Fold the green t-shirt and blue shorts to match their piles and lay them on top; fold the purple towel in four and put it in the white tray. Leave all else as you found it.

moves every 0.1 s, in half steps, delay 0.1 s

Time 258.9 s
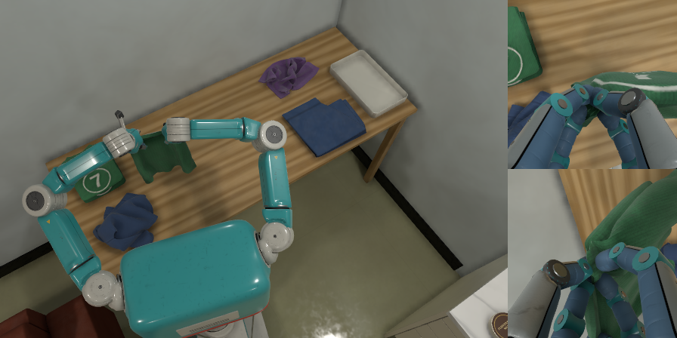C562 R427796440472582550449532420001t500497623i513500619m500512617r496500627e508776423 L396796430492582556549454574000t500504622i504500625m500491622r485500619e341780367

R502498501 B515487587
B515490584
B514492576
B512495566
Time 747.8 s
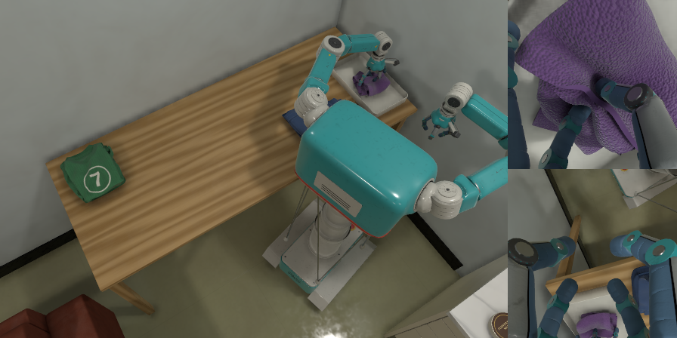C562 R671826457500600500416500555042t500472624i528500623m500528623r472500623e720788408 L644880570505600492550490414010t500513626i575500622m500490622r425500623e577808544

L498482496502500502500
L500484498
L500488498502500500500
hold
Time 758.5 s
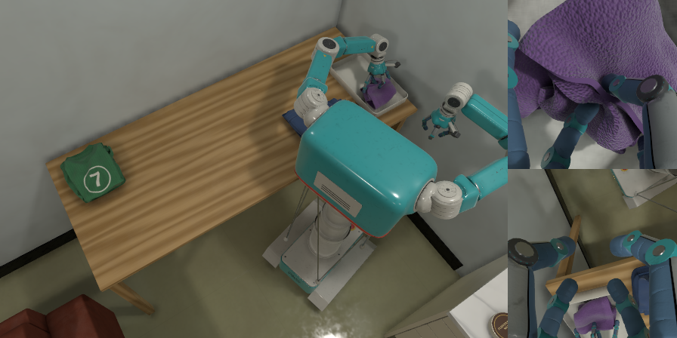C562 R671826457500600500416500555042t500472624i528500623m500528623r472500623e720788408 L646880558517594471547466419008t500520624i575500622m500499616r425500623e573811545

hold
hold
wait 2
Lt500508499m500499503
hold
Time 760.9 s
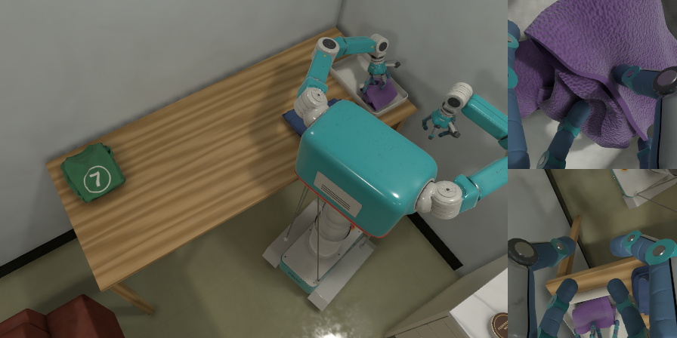C562 R671826457500600500416500555042t500472624i528500623m500528623r472500623e720788408 L646880558517594471547466419032t500532623i575500622m500486621r425500623e573811545

hold
hold
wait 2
L498494500
L498488502498500498500
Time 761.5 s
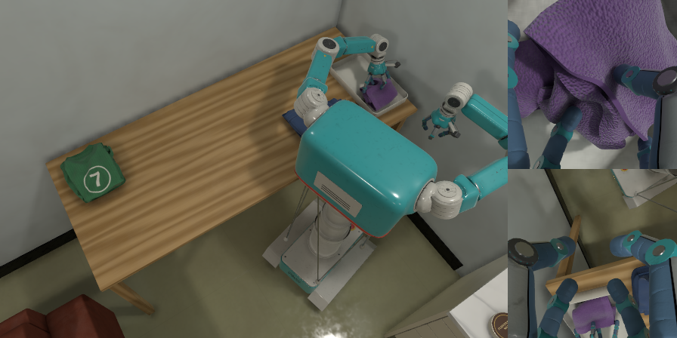C562 R671826457500600500416500555042t500472624i528500623m500528623r472500623e720788408 L646880558517594471547466419041t500532623i575500622m500478623r425500623e573811545

L498480502
L496476502498500498500
L496474504496500498500
L498474504494500497500
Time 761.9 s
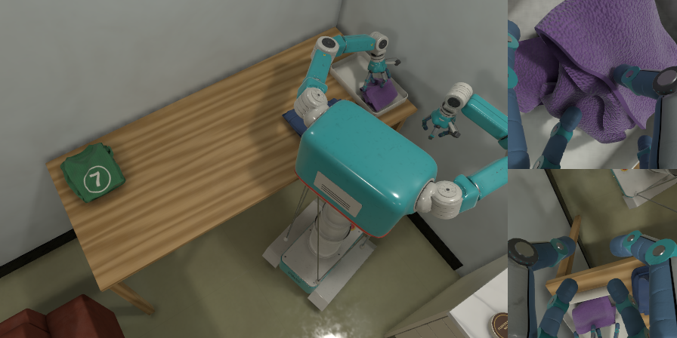C562 R671826457500600500416500555042t500472624i528500623m500528623r472500623e720788408 L646877559518593469547464419041t500532623i575500622m500478623r425500623e572810546

L500474502493500495500
L500476502491500495500
L502478504485500491500
L509480505481500490500
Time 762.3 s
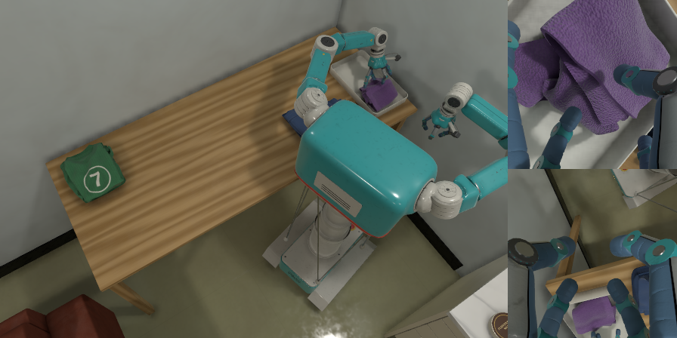C562 R671826457500600500416500555042t500472624i528500623m500528623r472500623e720788408 L646872560521591464546459421041t500532623i575500622m500478623r425500623e571809546

L511484505481500490500
L512484505481500488500
L513486507483500490500
L513490507485500491500
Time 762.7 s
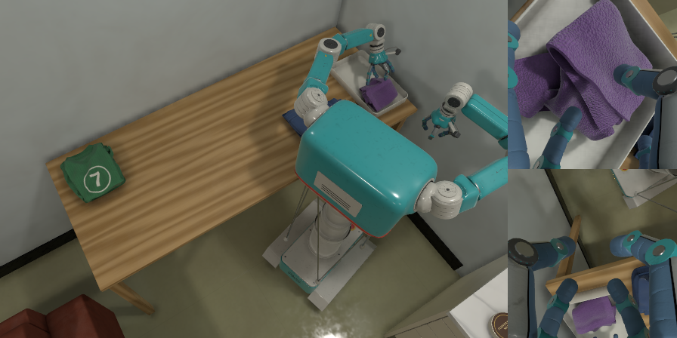C562 R671826457500600500416500555042t500472624i528500623m500528623r472500623e720788408 L649868561528583452542444428041t500532623i575500622m500477623r425500623e576812544

L512492503489500493500
L508494501493500495500
hold
hold
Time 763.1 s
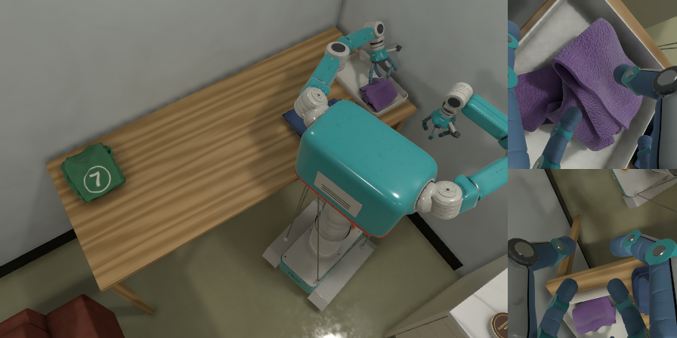C562 R671826457500600500416500555042t500472624i528500623m500528623r472500623e720788408 L651867562532577445538436433041t500532623i575500622m500477623r425500623e584813540

hold
L500500498
L500502500500500498500
L502506500499498494500
L504508500501498494500
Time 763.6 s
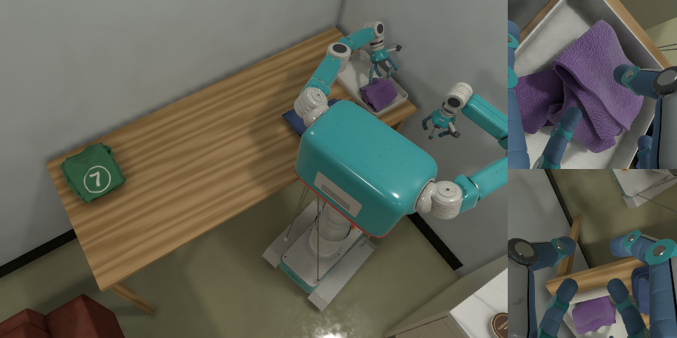C562 R671826457500600500416500555042t500472624i528500623m500528623r472500623e720788408 L652867562533577445538436433041t500532623i575500622m500477623r425500623e585813540

L502510502501498492500
L504512500501496492500
L504512500503496492500
L502510500503496490500
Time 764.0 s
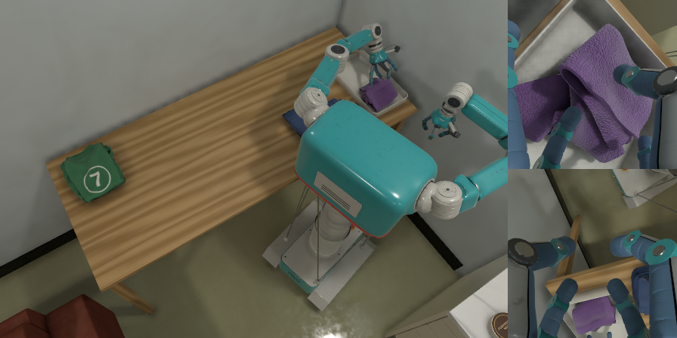C562 R671826457500600500416500555042t500472624i528500623m500528623r472500623e720788408 L653870563538575446536434434041t500532623i575500622m500477623r425500623e583816540

L502510498501496490500
L502510496501498492500
L502508496501498494500
L501508494502498496500
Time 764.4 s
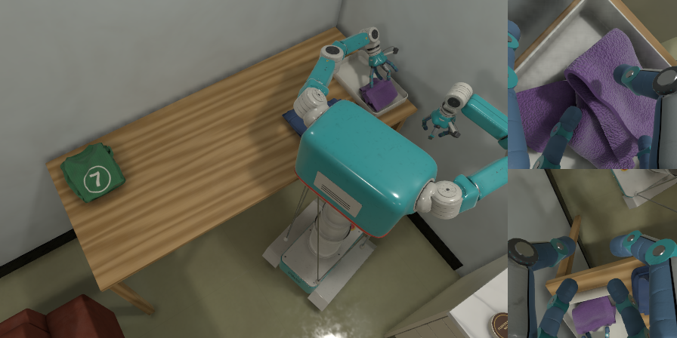C562 R671826457500600500416500555042t500472624i528500623m500528623r472500623e720788408 L654873563544573448532432434041t500532623i575500622m500477623r425500623e578818542

L503506492
L505504489
L503502490
L501502494
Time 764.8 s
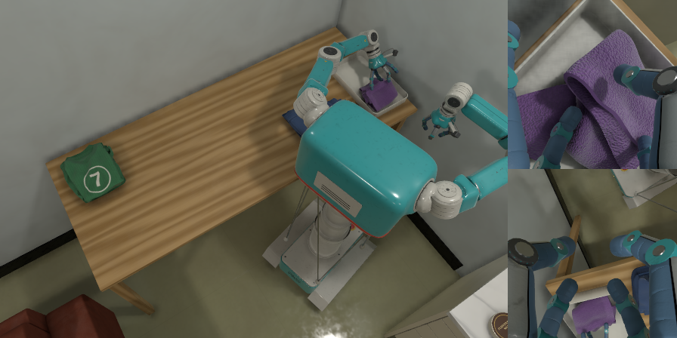C562 R671826457500600500416500555042t500472624i528500623m500528623r472500623e720788408 L655875561546572449532432434041t500532623i575500622m500477623r425500623e577820542

hold
hold
L500496498
hold
hold
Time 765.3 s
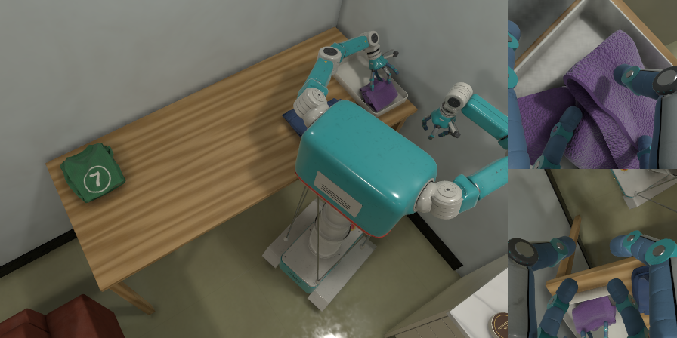C562 R671826457500600500416500555042t500472624i528500623m500528623r472500623e720788408 L655875561546572448532432434041t500532623i575500622m500477623r425500623e577820542

L500496496
L501498494
L503500490
L505500488
L505498488
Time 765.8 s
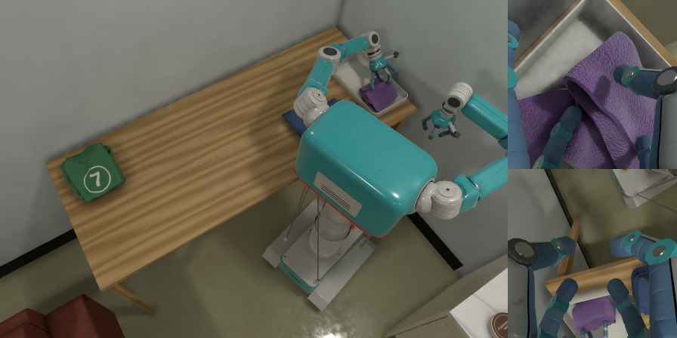C562 R671826457500600500416500555042t500472624i528500623m500528623r472500623e720788408 L656876559546572448532432434041t500532623i575500622m500477623r425500623e576820542

L507498485
L505496486
L503496486
L499496486
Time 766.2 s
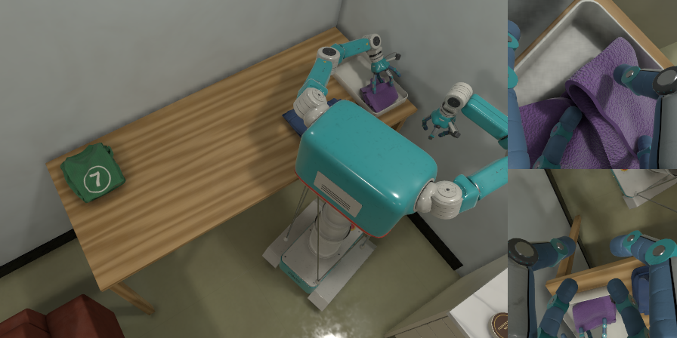C562 R671826457500600500416500555042t500472624i528500623m500528623r472500623e720788408 L658876557546572448532432434041t500532623i575500622m500477623r425500623e575821542

L499496484
L499494486
hold
L498496496
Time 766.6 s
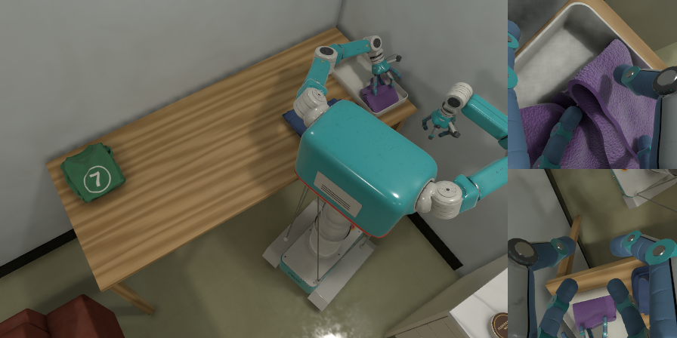C562 R671826457500600500416500555042t500472624i528500623m500528623r472500623e720788408 L658875554546572448532432434041t500532623i575500622m500477623r425500623e573821543

hold
hold
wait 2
Lt500508500r487500492
Lr485500491
